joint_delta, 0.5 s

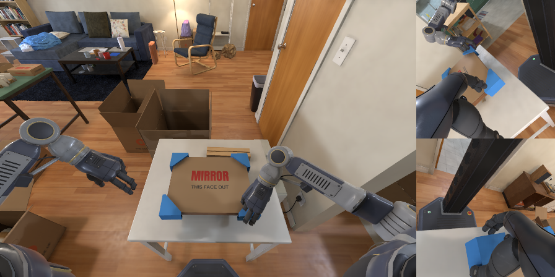R joints 58 61 -98 97 97 -93 -99, 318 -170 107, 0 0 -100, -78 63 0, 66, tips 15 6 124, 24 87 126, 6 87 125, -10 40 66, -21 39 60. L joints 81 71 -77 98 110 -100 -79, 352 299 238, 0 0 -100, 18 98 0, 92, tips 15 6 125, 23 -100 126, 7 -101 126, -10 -40 66, -21 -39 59. Torso joints 605. Base. Head 0 46. Camera 114 1 707, 70 0 -72, 0 -100 0

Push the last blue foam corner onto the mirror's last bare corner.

R498504502502504500503507t499495500i500505500m500506500r500500500l500500500 L500499499500499501499499t500500500i500500500m500500500r500500500l501500500 B500500500
